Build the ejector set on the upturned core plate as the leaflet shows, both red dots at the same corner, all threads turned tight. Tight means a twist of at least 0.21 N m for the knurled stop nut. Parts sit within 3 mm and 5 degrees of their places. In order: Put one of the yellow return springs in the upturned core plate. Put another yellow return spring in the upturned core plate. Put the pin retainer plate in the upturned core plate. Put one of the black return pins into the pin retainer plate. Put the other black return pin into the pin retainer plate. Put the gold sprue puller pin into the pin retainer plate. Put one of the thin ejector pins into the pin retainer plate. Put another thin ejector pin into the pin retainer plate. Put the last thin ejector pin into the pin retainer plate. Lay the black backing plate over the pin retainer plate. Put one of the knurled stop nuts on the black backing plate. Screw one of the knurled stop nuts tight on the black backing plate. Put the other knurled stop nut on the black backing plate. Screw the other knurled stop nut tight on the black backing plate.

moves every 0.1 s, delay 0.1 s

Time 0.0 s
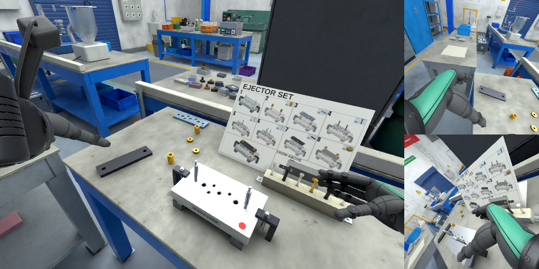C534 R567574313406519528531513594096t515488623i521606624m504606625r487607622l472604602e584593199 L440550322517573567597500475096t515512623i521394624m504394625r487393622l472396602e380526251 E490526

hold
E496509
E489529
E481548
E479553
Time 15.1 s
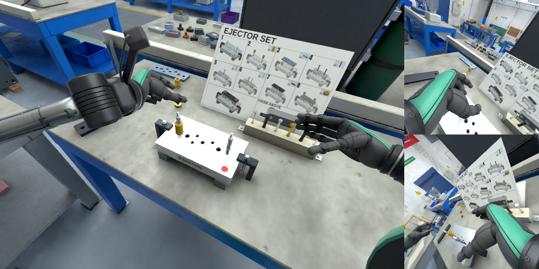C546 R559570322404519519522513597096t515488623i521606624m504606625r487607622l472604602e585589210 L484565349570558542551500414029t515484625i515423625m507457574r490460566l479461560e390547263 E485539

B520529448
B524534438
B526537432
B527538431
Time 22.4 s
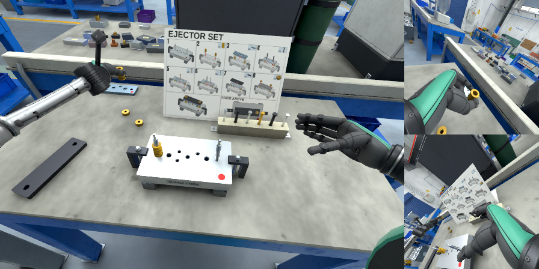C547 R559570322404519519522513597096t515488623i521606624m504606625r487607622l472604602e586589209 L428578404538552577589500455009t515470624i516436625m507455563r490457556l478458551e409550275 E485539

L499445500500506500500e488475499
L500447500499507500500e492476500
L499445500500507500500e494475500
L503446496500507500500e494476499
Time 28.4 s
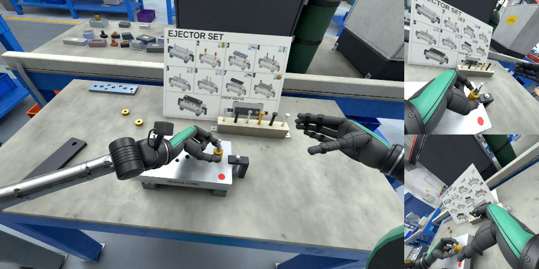C547 R559570321404519519522513597096t515488623i521606624m504606625r487607622l472604602e586589209 L511594325585552492490501400013t516473624i516434625m507455563r490457556l478458551e396563259 E485539

Lt500511500i500489500m500501505r500501502
Lt500509500i500491500m499502507r500502506l501502505
Li499495500m499501507r500501504l501501504
Lm500500505r500503504l501501506
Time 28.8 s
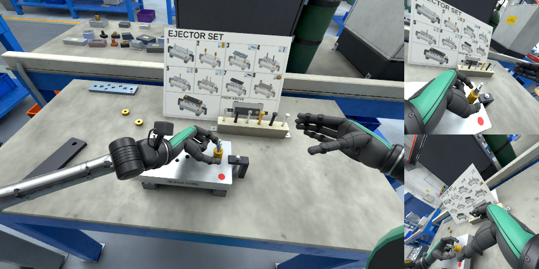C547 R559570321404519519522513597096t515488623i521606624m504606625r487607622l472604602e586589209 L511594325585552492490501400027t516482624i516424625m506457569r490459560l478460554e396563259 E485539

Lm500500503r500502503
Lm500500502r500501503l500501503
hold
L499497500t499500500r500499501l500500501
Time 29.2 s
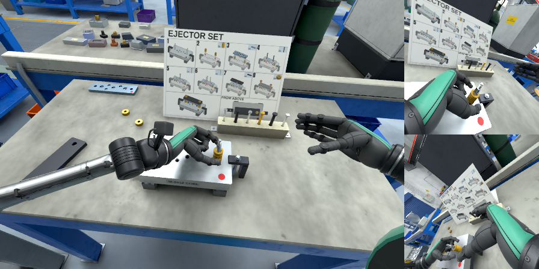C547 R559570321404519519522513597096t515488623i521606624m504606625r487607622l472604602e586589209 L511594325585552492490501400028t516484624i515423625m506457574r491461564l479461559e396563259 E485539

L499486500r500499501
L500473500r500499501
L501462499r499500501
L500456499
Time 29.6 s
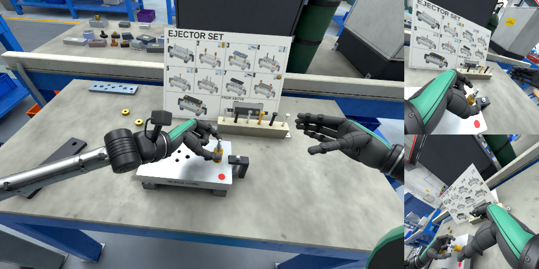C547 R559570321404519519522513597096t515488623i521606624m504606625r487607622l472604602e586589209 L511583325585552493490501400029t515484624i515423625m506457574r490460565l479461560e394559260 E485539

L500452500r500500501e495473508
L500453500e497472508
L501470499
hold
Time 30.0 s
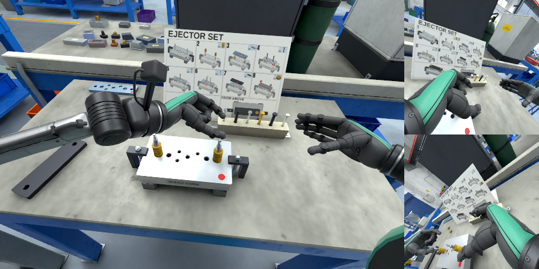C547 R559570322404519519522513597096t515488623i521606624m504606625r487607622l472604602e586589209 L510566325585552493490501400029t515484624i515423625m506457574r490460566l478461560e393549263 E485539

L500499500
hold
B500501499
B500504493
B500510483
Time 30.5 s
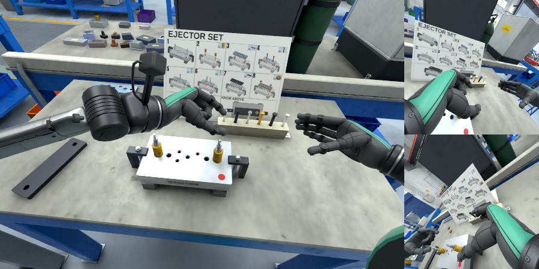C547 R559570322404519519522513597096t515488623i521606624m504606625r487607622l472604602e585589209 L510566325585552492490501400029t515484624i515423625m506457574r490460566l478461560e392549263 E485539

B501518471
L498499499500500500500 B501525459
B501532448
B502537439
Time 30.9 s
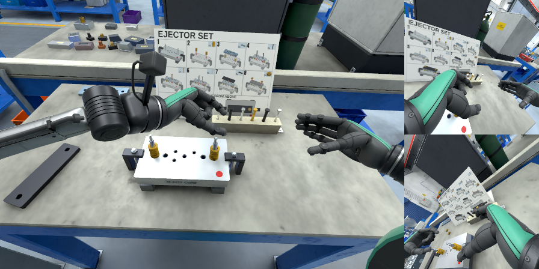C547 R559570321404519519522513597096t515488623i521606624m504606625r487607622l472604602e583589207 L511566325585552492490501400029t515484624i515423625m506457574r490460566l478461560e392549265 E485539

B503541432
B503544427
B503546423
L499500500 B503546422
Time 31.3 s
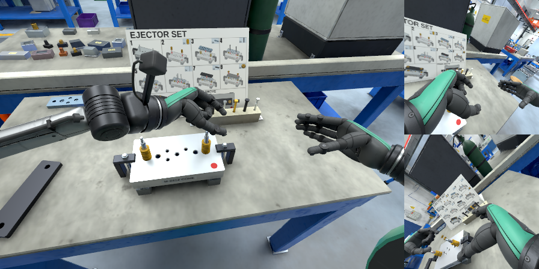C547 R559570322404519519522513597096t515488623i521606624m504606625r487607622l472604602e583589206 L511566325585552492490501400029t515484624i515423625m506457574r490460566l478461560e392549266 E485539

B503546424
B503544428
B503540433
B502536441
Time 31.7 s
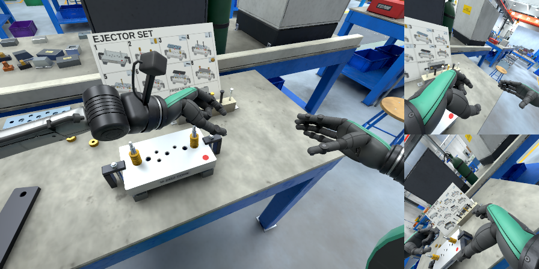C546 R560570322404519519522513597096t515488623i521606624m504606625r487607622l472604602e584589207 L511566325585552492490501400029t515484624i515423625m506457574r490460566l478461560e392549265 E485539

B501530450
B501523461
B500517473
B500509485
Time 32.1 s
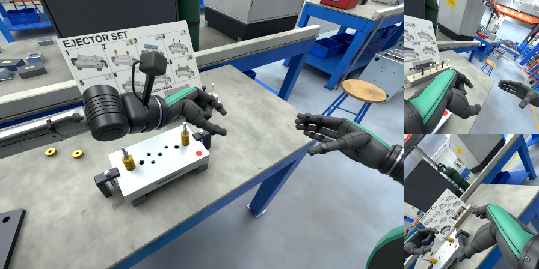C546 R560570322404520520522513597096t515488623i521606624m504606625r487607622l472604602e585589209 L511566325585552492490501400029t515484624i515423625m506457574r490460566l478461560e393549264 E485539

hold
hold
hold
hold
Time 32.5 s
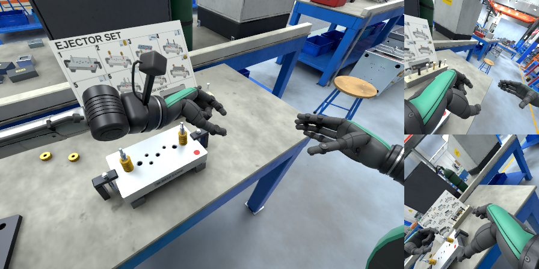C547 R559570322404519519522513597096t515488623i521606624m504606625r487607622l472604602e585589209 L511566325585552492490501400029t515484624i515423625m506457574r490460566l478461560e393549263 E485539

hold
Lt500501500i500498500m500500501
Lt500507501i502491501m499499512
Lt500517501i504485501m499490532
